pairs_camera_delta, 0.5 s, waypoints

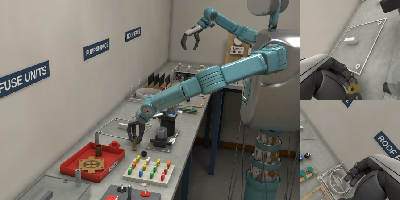R 235 -304 2048, -4 95 32, -100 -4 -2, 36, tips 14 21 124, 24 72 125, 6 73 125. L -62 179 1571, -4 95 31, 64 26 -72, 17, tips 16 -31 124, 24 -63 125, 6 -62 126. Base. Camera 699, 4 -95 -32

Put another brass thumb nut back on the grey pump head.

R: position x=+0 y=+0 z=+0 grip=-1 thumb thumb_x=+0 thumb_y=+0 thumb_z=+0 index index_x=+0 index_y=+0 index_z=+0 middle middle_x=+0 middle_y=+0 middle_z=+0 | L: position x=+22 y=-85 z=-11 rotation rx=+0.5 ry=-9.5 rz=-3.5 grip=-15 thumb thumb_x=+0 thumb_y=-10 thumb_z=-3 index index_x=-1 index_y=+5 index_z=-1 middle middle_x=+0 middle_y=+4 middle_z=-2 | base forward=+0 left=+0 turn_left=+0.0
